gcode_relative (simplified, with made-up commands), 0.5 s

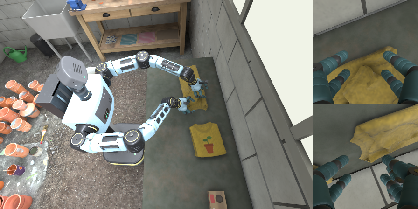R 653 91 879, 66 28 -70, -3 94 34, 53, tips 19 -35 131, 19 34 131, -19 34 131, -19 -34 131. L 740 191 899, 57 -6 -82, -27 -96 -12, 56, tips 19 36 131, 19 -36 131, -19 -36 131, -19 36 131. Base. Camera 553 -428 1805, -13 49 -86, 99 7 -11

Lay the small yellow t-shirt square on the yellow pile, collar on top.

T1 G91 G1 X-3.1 Y16.9 Z-11.1 A-10.6 B-5.2 C8.0 S58.2
T1 M100 (thumb) 0.0 -1.6 0.0
T1 M100 (index) 0.0 2.3 0.0
T1 M100 (middle) 0.0 2.8 0.0
T1 M100 (ring) 0.0 -2.3 0.0
T2 G91 G1 X23.6 Y-32.8 Z-23.9 A-4.7 B-5.0 C13.1 S58.8
T2 M100 (thumb) 0.0 1.8 0.0
T2 M100 (index) 0.0 -0.9 0.0
